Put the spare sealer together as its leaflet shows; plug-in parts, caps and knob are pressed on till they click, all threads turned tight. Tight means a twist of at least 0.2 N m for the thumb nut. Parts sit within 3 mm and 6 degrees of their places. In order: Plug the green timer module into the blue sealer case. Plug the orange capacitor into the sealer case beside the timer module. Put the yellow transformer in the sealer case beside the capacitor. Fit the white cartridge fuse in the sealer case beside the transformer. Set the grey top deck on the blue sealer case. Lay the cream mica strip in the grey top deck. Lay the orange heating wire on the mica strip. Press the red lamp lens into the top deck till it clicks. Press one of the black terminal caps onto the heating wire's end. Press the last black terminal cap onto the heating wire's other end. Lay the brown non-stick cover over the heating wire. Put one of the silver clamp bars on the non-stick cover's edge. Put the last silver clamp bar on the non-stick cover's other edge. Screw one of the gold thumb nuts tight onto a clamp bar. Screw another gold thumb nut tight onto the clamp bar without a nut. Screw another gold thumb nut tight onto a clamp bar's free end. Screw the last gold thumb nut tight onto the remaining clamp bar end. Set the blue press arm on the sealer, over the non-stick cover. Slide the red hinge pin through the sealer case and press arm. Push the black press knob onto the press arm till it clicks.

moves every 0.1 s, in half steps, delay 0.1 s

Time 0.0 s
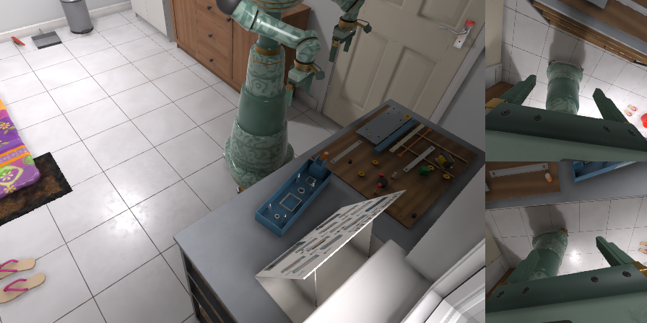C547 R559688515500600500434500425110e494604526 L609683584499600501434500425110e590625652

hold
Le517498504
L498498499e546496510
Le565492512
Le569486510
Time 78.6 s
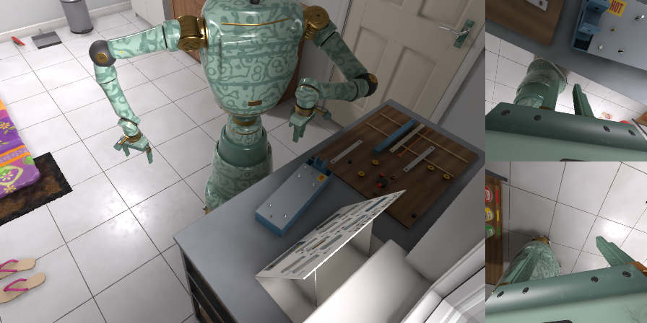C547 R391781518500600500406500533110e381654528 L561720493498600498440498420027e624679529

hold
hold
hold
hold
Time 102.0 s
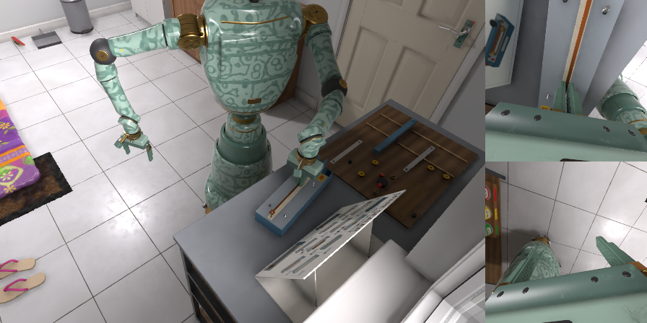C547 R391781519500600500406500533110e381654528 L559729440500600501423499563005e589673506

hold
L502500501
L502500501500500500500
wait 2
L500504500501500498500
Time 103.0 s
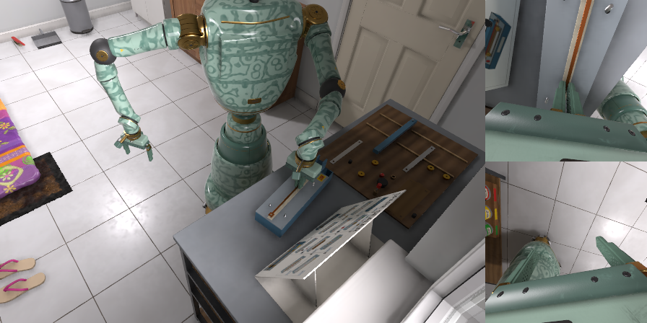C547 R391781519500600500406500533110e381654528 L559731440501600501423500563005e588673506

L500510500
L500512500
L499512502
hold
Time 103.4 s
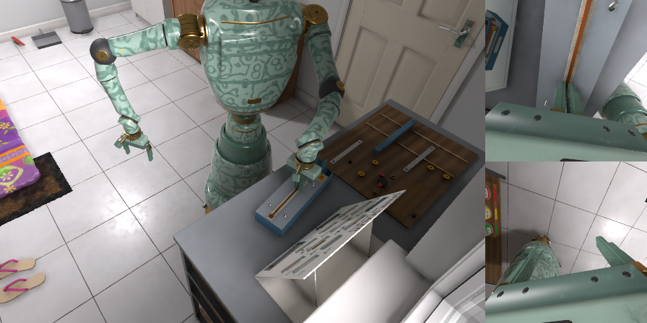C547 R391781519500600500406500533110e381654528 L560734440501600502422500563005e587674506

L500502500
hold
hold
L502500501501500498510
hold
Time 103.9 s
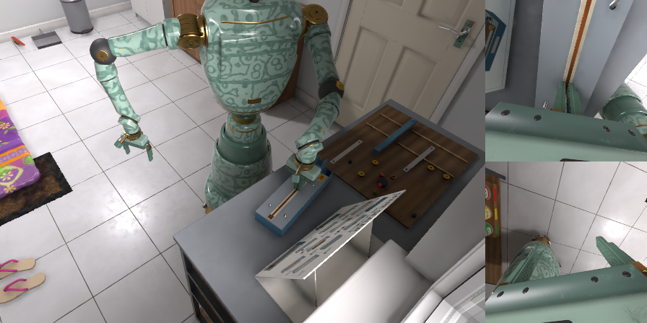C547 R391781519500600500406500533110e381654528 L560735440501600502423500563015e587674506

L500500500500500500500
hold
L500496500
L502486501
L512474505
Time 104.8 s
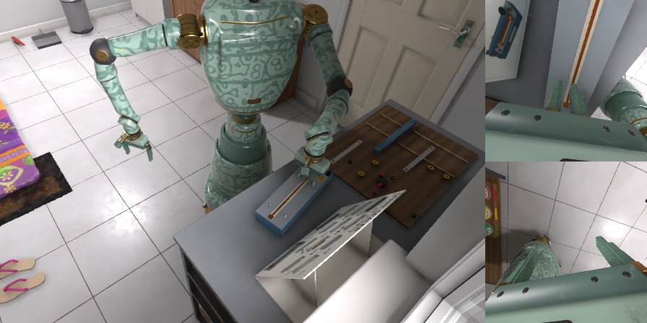C547 R391781519500600500406500533110e381654528 L572726444501600501422500563015e600674510

L626488539502494501500
L629496541502494501510
L628500543502494501500
L625504540500494500500
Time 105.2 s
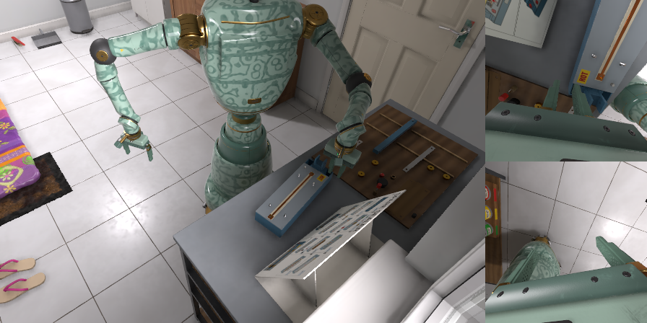C547 R391781519500600500406500533110e381654528 L599725453500600501420500559025e619674521

L626508539500494500500
L626512539500494500500
L625518540500494500500
L625524540501494498500
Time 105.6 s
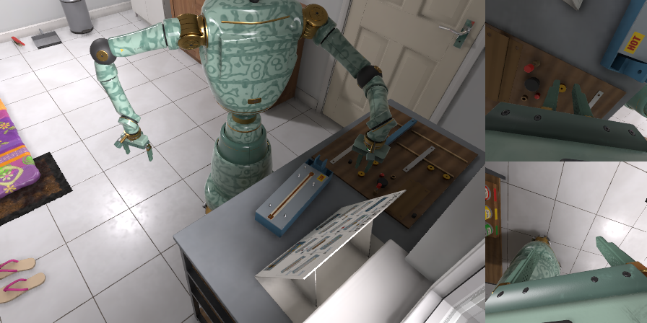C547 R391781519500600500406500533110e381654528 L626728461500600501417499556025e630674533

L617532537501496498500
L594536528
L557536519
L528526510
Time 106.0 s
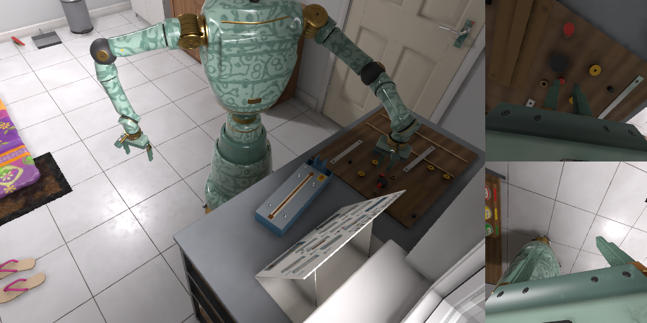C547 R391781519500600500406500533110e381654528 L646735468500600501416499554025e633674538

L510512503
hold
hold
hold
hold
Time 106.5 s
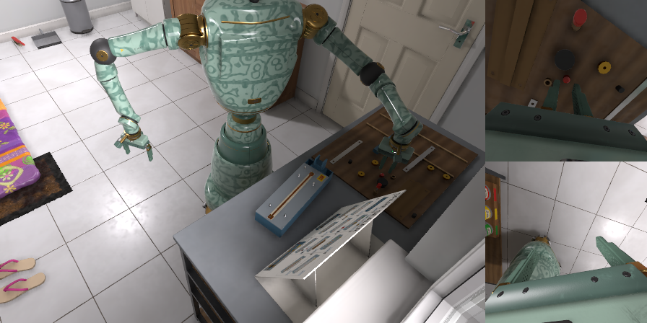C547 R391781519500600500406500533110e381654528 L647737468500600501416500554025e633675538

L499512502
L499524502499498502500
L497534500
L500538500
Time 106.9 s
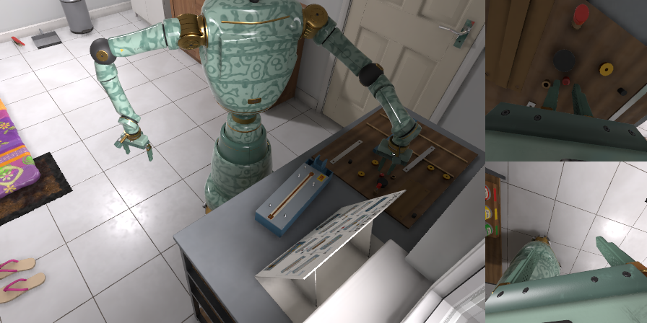C547 R391781519500600500406500533110e381654528 L647741468500600501416499554025e632676538

L499530502
L499518502
L500508500
hold
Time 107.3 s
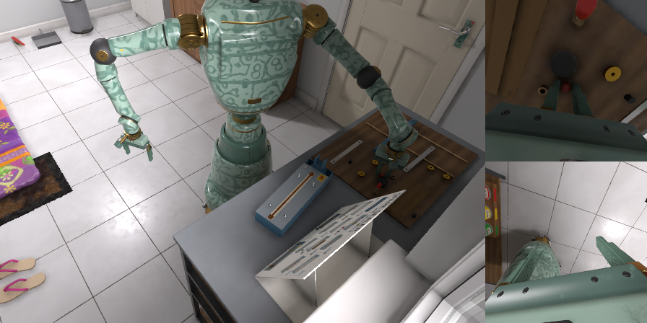C547 R391781519500600500406500533110e381654528 L647746468500600501416499554025e631678537

hold
L500498500500500500475
hold
hold
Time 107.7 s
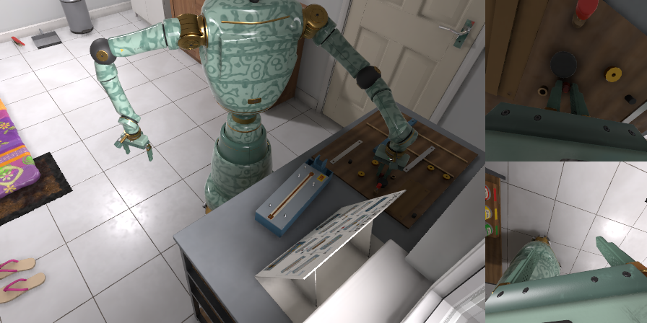C547 R391781519500600500406500533110e381654528 L647746468500600501416499554014e631678537

hold
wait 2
L500488500
L497476503
L482466506
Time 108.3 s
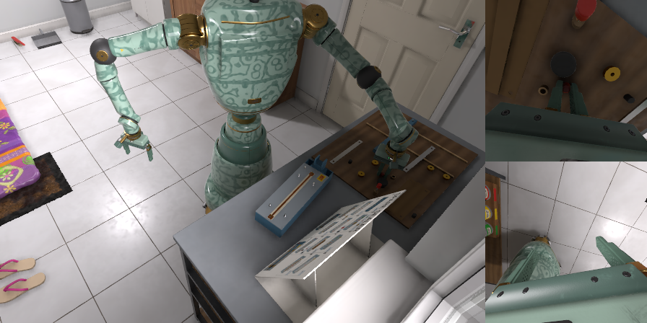C547 R391781519500600500406500533110e381654528 L647744468500600500416500554015e631677538

L461462509
L427460504500502500500
L399458497502504501500
L382456489502506501500
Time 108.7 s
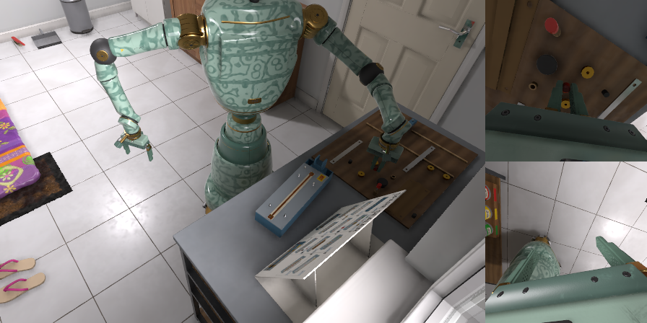C547 R391781519500600500406500533110e381654528 L632735469500600500416500555015e634677541

L378452485502506501500
L377450482502506501500
L380450482502506501500
L377454482502508501500
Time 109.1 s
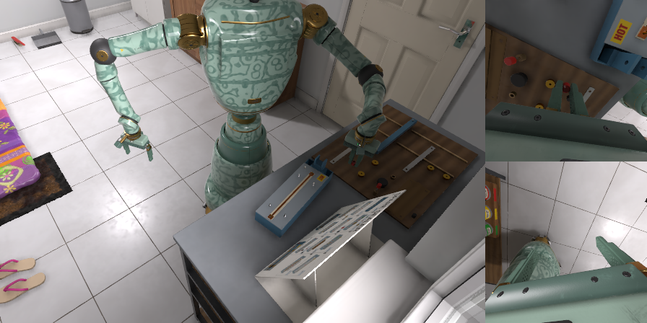C547 R391781519500600500406500533110e381654528 L607725465500600501419500558015e630675533

L377460482500508500500e456490443
L376474484500506500500e448498444
L381494490502504501500e444504449
L401522504502504501500e453516469
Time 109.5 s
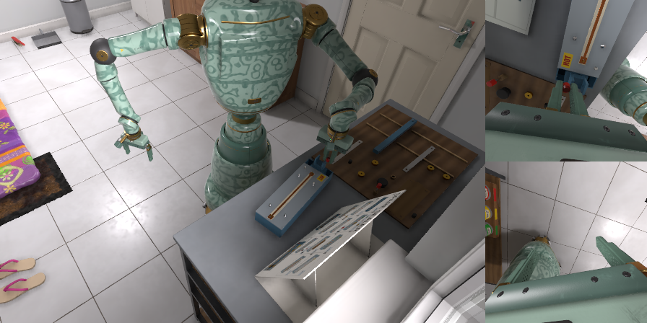C547 R391781519500600500406500533110e381654528 L581720462501600501421500562015e619674521

L424540517e465528489
L454544522e481532505
L473538520e488528511
L488522511
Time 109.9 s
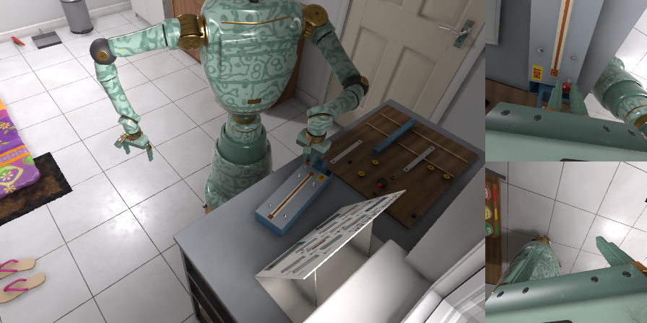C547 R391781519500600500406500533110e381654528 L569728465500600501422499563015e614680521

L496510505
hold
hold
hold
L502504501
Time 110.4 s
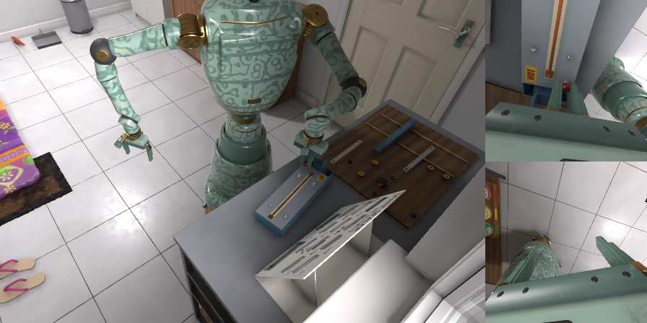C547 R391781519500600500406500533110e381654528 L568730466500600501422499563015e613681521

L503508503498500499500
L502510501
L500508500
L500506500
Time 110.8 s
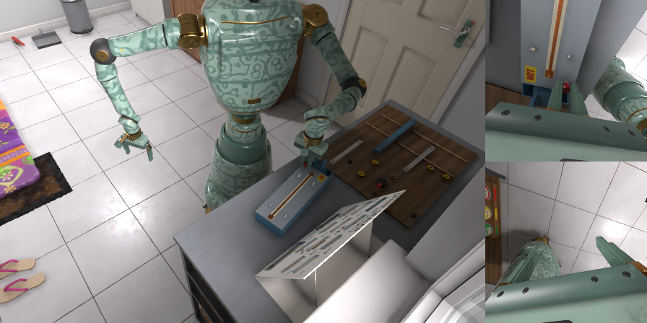C547 R391781519500600500406500533110e381654528 L569732466501600501422500563015e613682522

L498506499
L500506500
L499506502
hold
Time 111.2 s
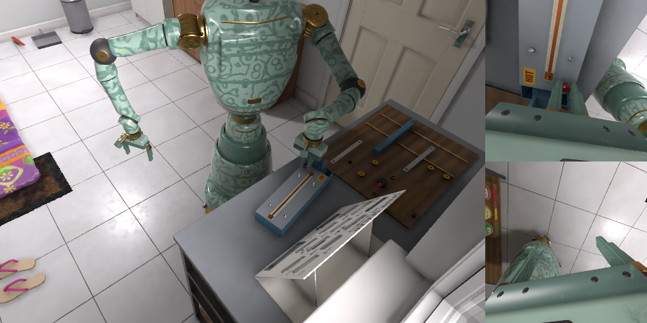C547 R391781519500600500406500533110e381654528 L569733466501600501422500563015e613682522

hold
hold
L502506501
L502512501
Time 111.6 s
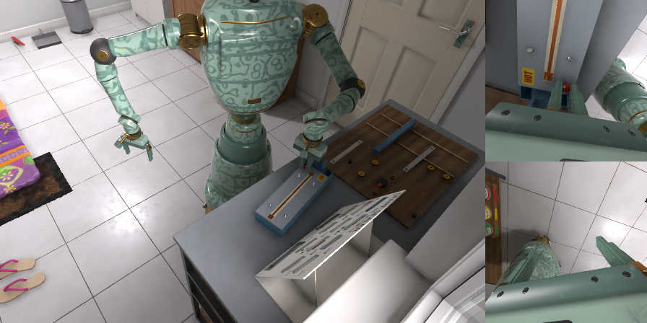C547 R391781519500600500406500533110e381654528 L569734466501600501422500563015e613683522

L502516501
L502520501
L502520501
hold
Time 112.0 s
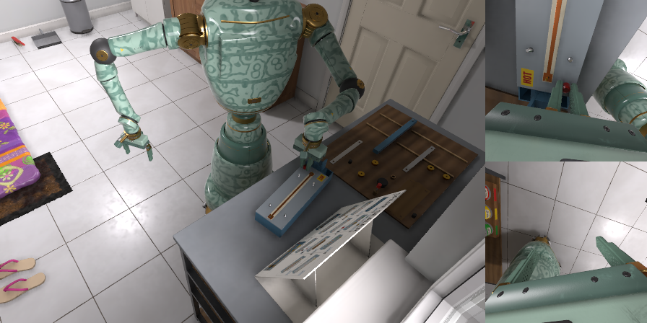C547 R391781519500600500406500533110e381654528 L569735466500600500422500563015e612683522

L502510501
L502502501
L502498501
L502494501
hold
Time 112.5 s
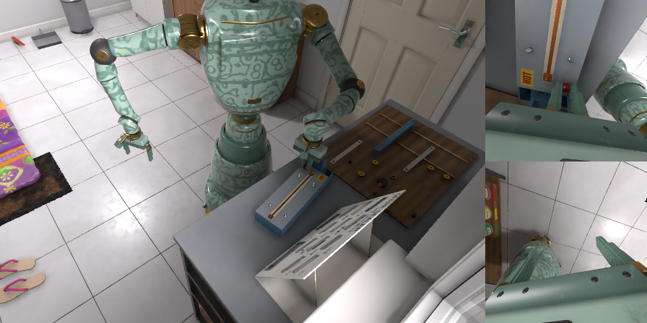C547 R391781519500600500406500533110e381654528 L569735466501600501422500563015e613683522

hold
hold
L500498500499500502510
hold
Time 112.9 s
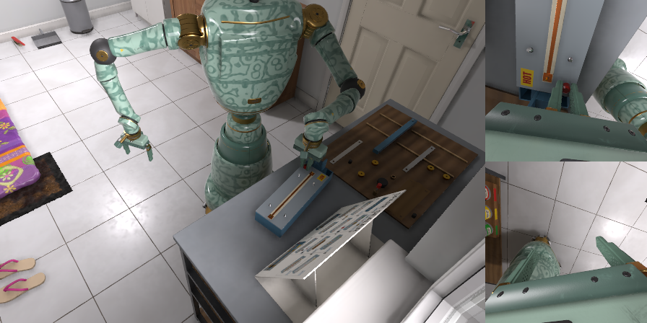C547 R391781519500600500406500533110e381654528 L569734466500600500422500563025e613683522

L500498500500500500500
hold
L499492502
L500480503
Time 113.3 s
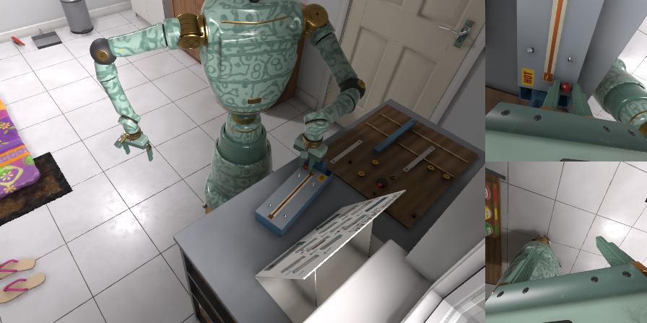C547 R391781519500600500406500533110e381654528 L569733466500600501422500563025e613682522

L508464499
L521448494
L538444498500498500500
L555452515
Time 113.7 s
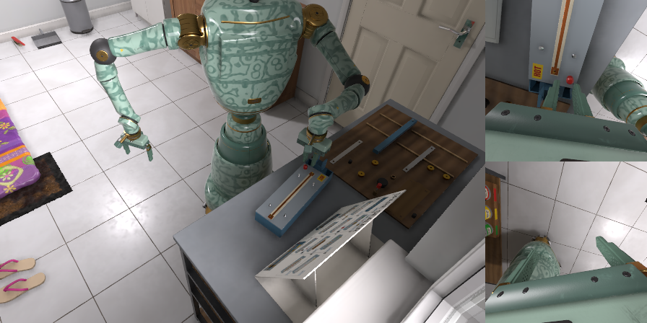C547 R391781519500600500406500533110e381654528 L573724465500600500422500562025e617676521

L580472535500496500497
L603492551502492501497e569494570
L614518557503490500500e565506585
L615540553503490500500e555512587
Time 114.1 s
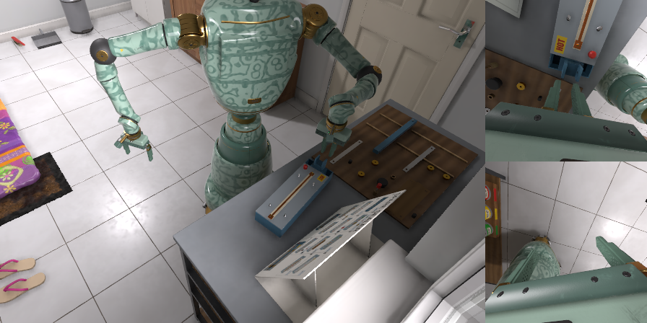C547 R391781519500600500406500533110e381654528 L594721475500600500419500558022e631674535

L608554548503492500500
L605560545501494498500
L587554536500496500500
L559542525500498500500
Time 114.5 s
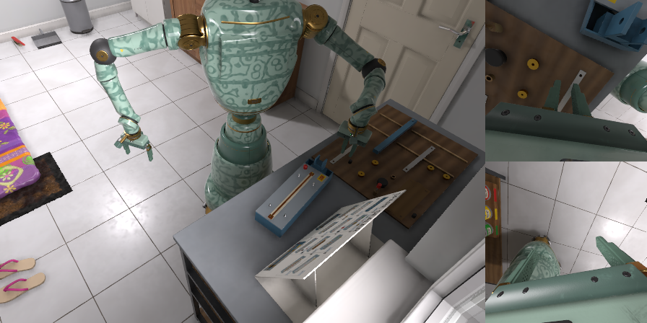C547 R391781519500600500406500533110e381654528 L615733484499600501416499555022e639677551

L533528514
L512510505
L503502503
hold
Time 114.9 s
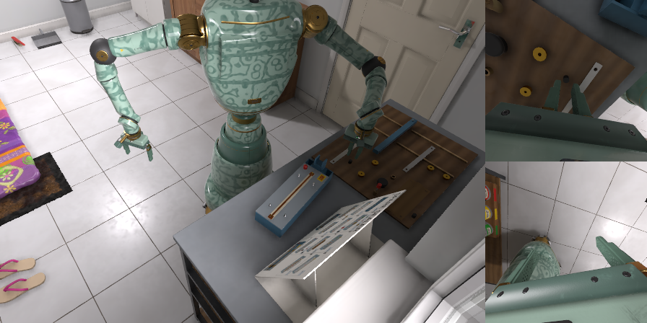C547 R391781519500600500406500533110e381654528 L619737486500600501416499554022e640677554

hold
L500512500
L498524499
L497534500
L499538502
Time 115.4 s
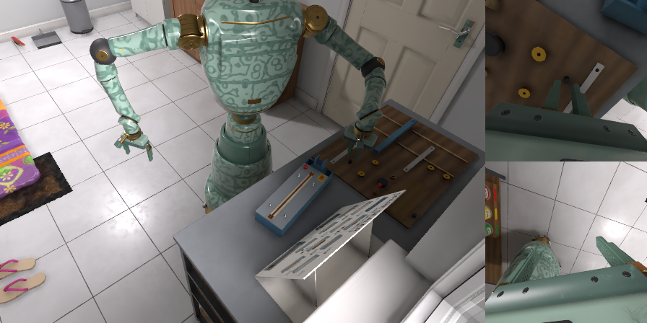C547 R391781519500600500406500533110e381654528 L619740486500600501416499554022e639679554

L500530500
L500516500
L500508500
hold
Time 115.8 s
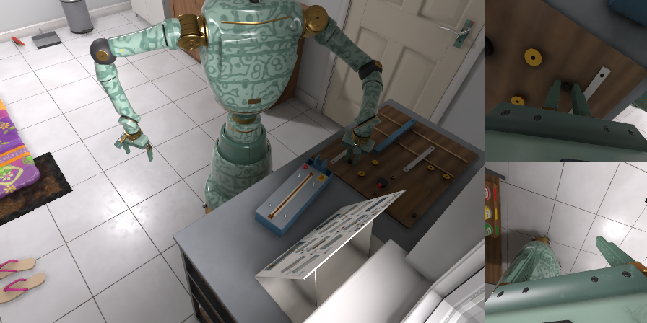C547 R391781519500600500406500533110e381654528 L619746486500600501416499554022e637681554

hold
L499498502498500499478
hold
hold
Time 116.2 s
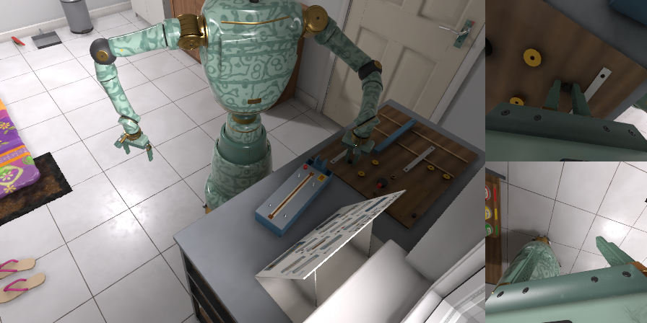C547 R391781519500600500406500533110e381654528 L619746486500600501416500554013e637681555

hold
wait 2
L502488501
L502474501
L500454500
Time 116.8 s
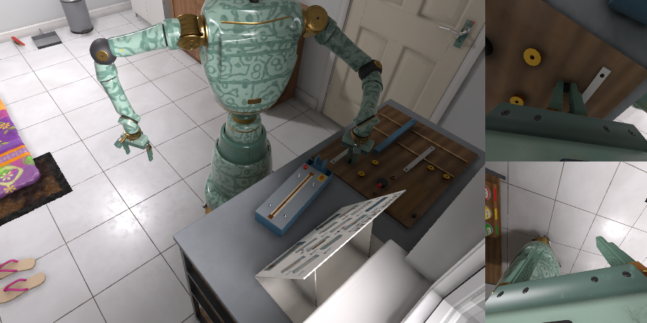C547 R391781519500600500406500533110e381654528 L619744486500600501416500554012e638680555

L497440500
L498444499
L500460500
L500482500
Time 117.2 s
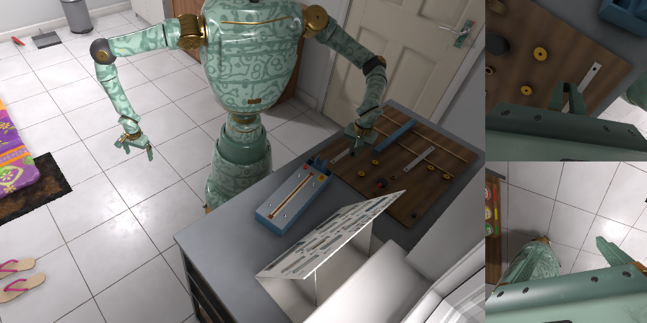C547 R391781519500600500406500533110e381654528 L619733486500600500416500554012e641675554

L500494500
hold
hold
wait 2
B501500498
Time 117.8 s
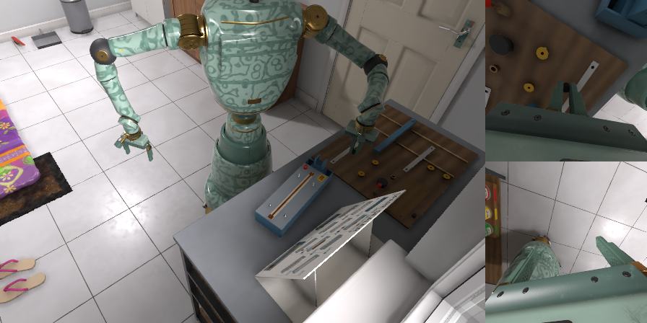C547 R391781519500600500406500533110e381654528 L619732486500600501416500554012e641675554

B506501490
B513502480
B519502471
B524503464
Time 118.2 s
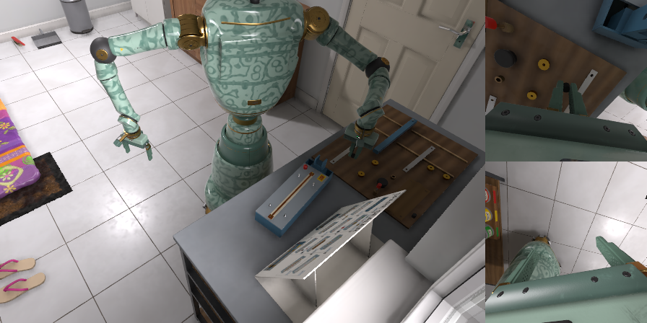C547 R390781521500600500408500538110e380654530 L616732475500600501419500559012e641675542

B527503459
B529503456
B529503456
L500500500 B526503460
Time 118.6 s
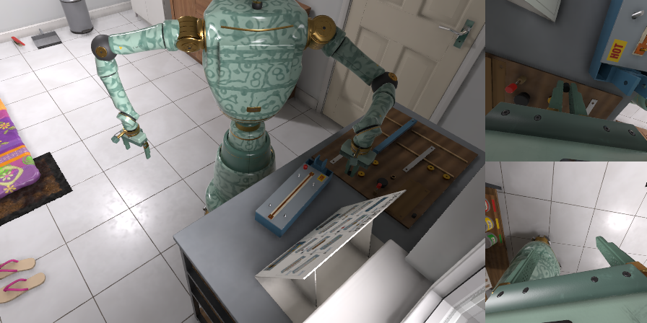C547 R388781525500600500413500550110e379654536 L606732451500600501427500568012e640675515

B523502466
B517502475
B510502484
hold
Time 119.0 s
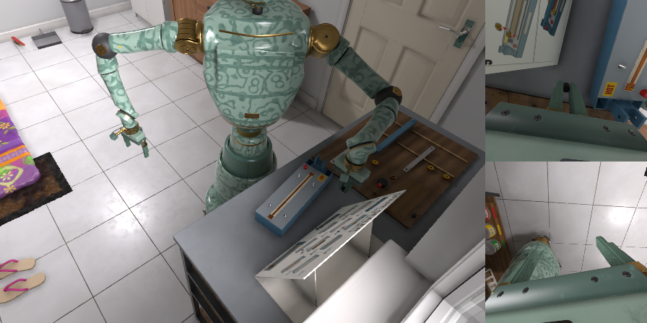C547 R387781528500600500418500557110e379654539 L599732437501600501433500574012e637675497

hold
hold
hold
hold
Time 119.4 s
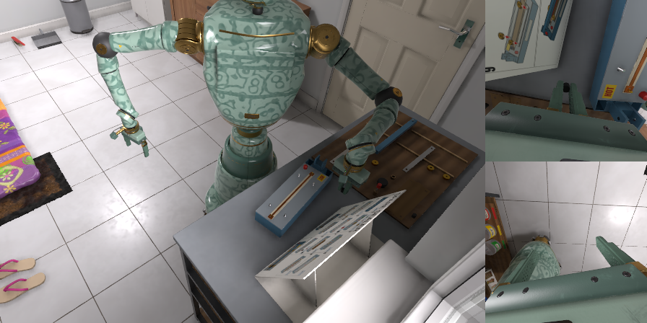C547 R387781528500600500418500557110e379654540 L599732437500600501433500574012e637675497

hold
L488482495
L470464489
L439458476500496500500
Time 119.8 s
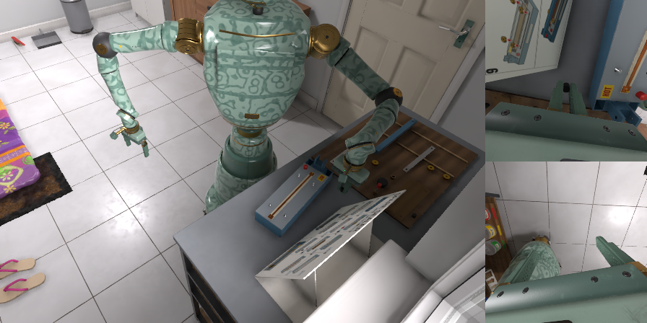C547 R387781528500600500418500557110e379654540 L596728436500600500433500574012e636674495

L413462464500494500500
L393468456500494500500
L384476452500492500500
L383484450500490500500
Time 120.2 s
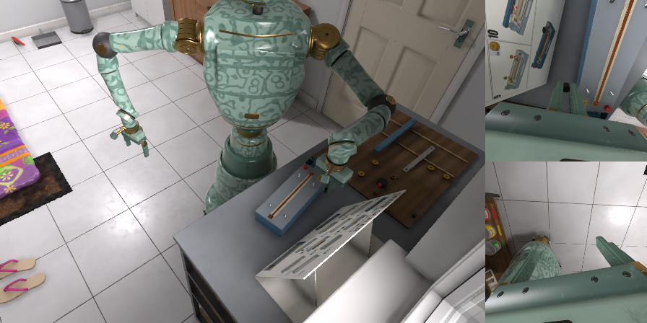C547 R387781528500600500418500557110e379654539 L574722427501600501429500570012e622673479

L383490453499490502500
L383496453499492502500e393502448
L386504453499492502500
L389514455497492500500
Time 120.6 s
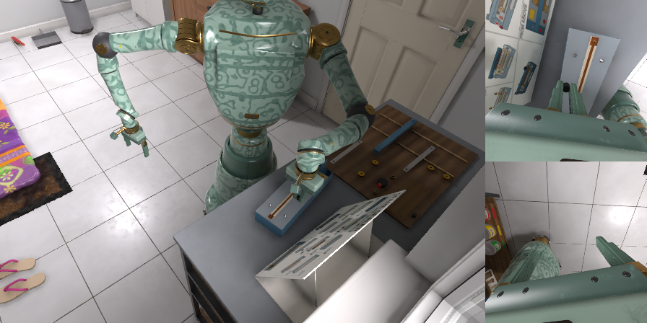C547 R387781528500600500418500557110e379654540 L549721416500600502424499566012e598672467

L402524461497494500500
L435532472
L464532484
L487522494
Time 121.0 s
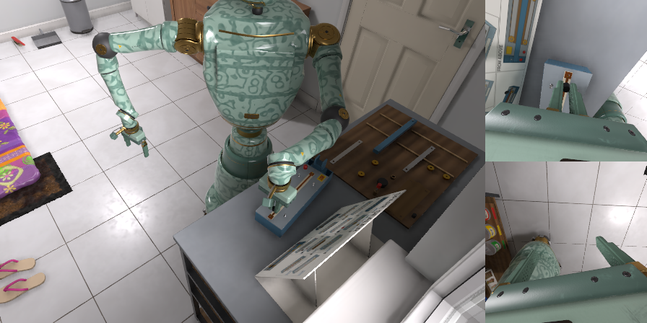C547 R387781528500600500418500557110e379654540 L534727409501600502423500564012e580672464

L498510499
L502504501
hold
hold
